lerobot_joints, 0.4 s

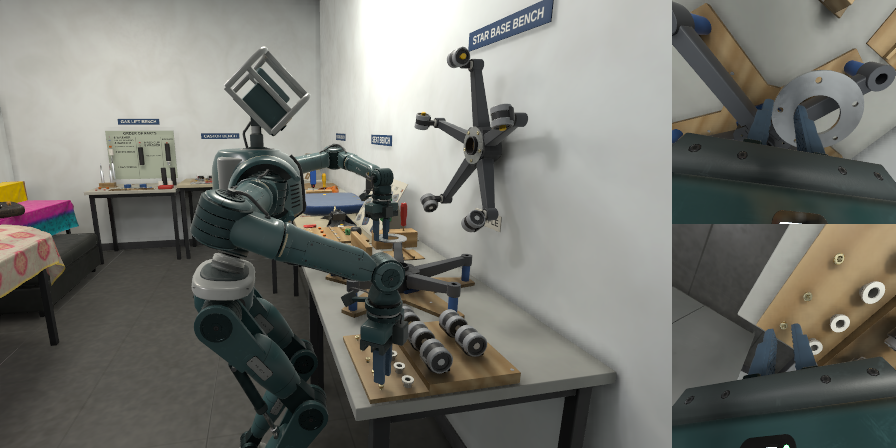R joints 81 107 -103 111 -95 68 -137, 259 -531 39, 1 0 -100, 62 78 1, 20. L joints 101 31 -104 104 -83 79 1, 438 102 136, 0 0 -100, 94 35 0, 28. Torso joints 344. Base. Camera 53 -1190 500, 17 96 -23, 99 -17 0
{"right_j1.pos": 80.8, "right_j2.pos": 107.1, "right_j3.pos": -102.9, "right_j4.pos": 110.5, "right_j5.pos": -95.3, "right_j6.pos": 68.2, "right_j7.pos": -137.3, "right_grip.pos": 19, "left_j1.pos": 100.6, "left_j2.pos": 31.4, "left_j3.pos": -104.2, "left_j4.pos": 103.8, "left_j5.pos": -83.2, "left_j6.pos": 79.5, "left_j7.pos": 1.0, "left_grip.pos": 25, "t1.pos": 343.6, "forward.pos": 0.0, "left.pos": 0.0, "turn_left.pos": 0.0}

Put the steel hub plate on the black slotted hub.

{"right_j1.pos": 80.7, "right_j2.pos": 107.0, "right_j3.pos": -103.1, "right_j4.pos": 110.5, "right_j5.pos": -95.3, "right_j6.pos": 68.0, "right_j7.pos": -137.3, "right_grip.pos": 19, "left_j1.pos": 97.9, "left_j2.pos": 12.6, "left_j3.pos": -102.8, "left_j4.pos": 93.7, "left_j5.pos": -82.8, "left_j6.pos": 78.3, "left_j7.pos": -6.0, "left_grip.pos": 1, "t1.pos": 344.7, "forward.pos": 0.0, "left.pos": 0.0, "turn_left.pos": 0.0}
